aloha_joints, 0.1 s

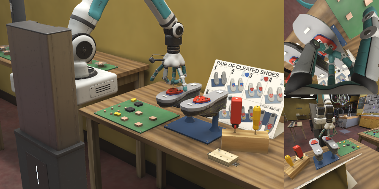R joints 10 26 116 -1 38 -7, 526 -80 217, 0 -1 -100, 100 -5 0, 4, tips 0 -9 132, 104 -34 137, 7 7 132, -6 8 133, -104 -34 136. Torso joints 763. Base. Camera -800 -1197 809, 66 66 -35, 70 -71 -2
[0.168, 0.457, 2.016, -0.010, 0.670, -0.114, 0.02, 0.000, -0.009, 0.132, 0.104, -0.034, 0.137, 0.007, 0.007, 0.132, -0.006, 0.008, 0.133, -0.104, -0.034, 0.136, 0.763, 0.000, 0.000, 0.000]

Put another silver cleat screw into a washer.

[0.170, 0.457, 2.018, -0.005, 0.666, -0.120, 0.01, 0.000, -0.009, 0.132, 0.103, -0.034, 0.137, 0.005, 0.007, 0.132, -0.005, 0.007, 0.131, -0.103, -0.034, 0.136, 0.763, 0.000, 0.000, 0.000]
